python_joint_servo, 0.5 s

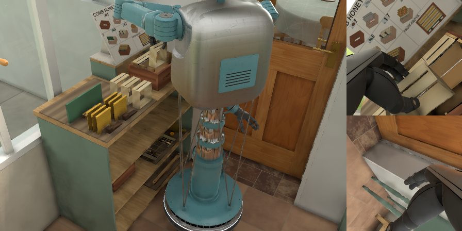R joints 31 13 -121 45 -110 76 -68, 60 -292 608, -85 -6 -52, 23 -93 -27, 96, tips 15 -12 123, 21 106 124, 4 106 125. L joints 94 22 -103 116 58 -106 127, 431 122 1026, -4 8 -100, -81 -59 -2, 42, tips 15 -18 124, 24 -75 125, 7 -75 125. Torso joints 387. Base. Camera -1209 752 1822, 74 -33 -58, -39 -92 3
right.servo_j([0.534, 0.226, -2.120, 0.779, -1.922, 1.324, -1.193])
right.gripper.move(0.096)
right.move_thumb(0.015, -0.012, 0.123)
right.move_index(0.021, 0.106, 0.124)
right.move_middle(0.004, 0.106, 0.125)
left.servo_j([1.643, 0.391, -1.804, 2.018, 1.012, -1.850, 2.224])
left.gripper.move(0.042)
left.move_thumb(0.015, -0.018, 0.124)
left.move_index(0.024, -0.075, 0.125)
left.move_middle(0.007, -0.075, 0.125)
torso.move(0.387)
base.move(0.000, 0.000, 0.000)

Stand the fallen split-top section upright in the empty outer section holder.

right.servo_j([0.539, 0.232, -2.121, 0.793, -1.924, 1.327, -1.185])
left.servo_j([1.655, 0.424, -1.856, 2.065, 0.983, -1.799, 2.276])
left.gripper.move(0.027)
left.move_thumb(0.015, -0.029, 0.123)
left.move_index(0.023, -0.070, 0.124)
left.move_middle(0.007, -0.069, 0.124)
torso.move(0.386)
